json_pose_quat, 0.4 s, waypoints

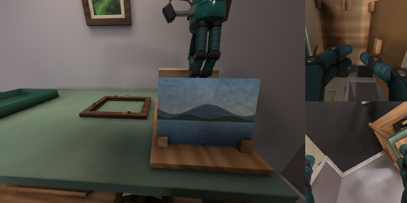R 264 -262 1077, 1 0 -100, 16 99 0, 126, tips 0 -75 146, 12 74 147, -12 74 147. L 455 51 946, 0 0 -100, 93 36 0, 12, tips 0 15 145, 12 -14 147, -12 -14 146. Base. Head 25 23. Camera 184 39 980, 84 39 -39, 42 -91 0
{"right": {"position": [0.264, -0.262, 1.077], "rotation": [0.003, 0.080, 0.997, 0.002], "gripper": 0.126, "thumb": [0.000, -0.075, 0.146], "index": [0.012, 0.074, 0.147], "middle": [-0.012, 0.074, 0.147]}, "left": {"position": [0.455, 0.051, 0.946], "rotation": [0.002, 0.565, 0.825, -0.001], "gripper": 0.012, "thumb": [0.000, 0.015, 0.145], "index": [0.012, -0.014, 0.147], "middle": [-0.012, -0.014, 0.146]}, "base": [0.000, 0.000, 0.000], "head": [0.434, 0.399]}

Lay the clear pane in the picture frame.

{"left": {"gripper": 0.000, "thumb": [0.000, 0.007, 0.145], "index": [0.012, -0.005, 0.147], "middle": [-0.012, -0.008, 0.146]}}
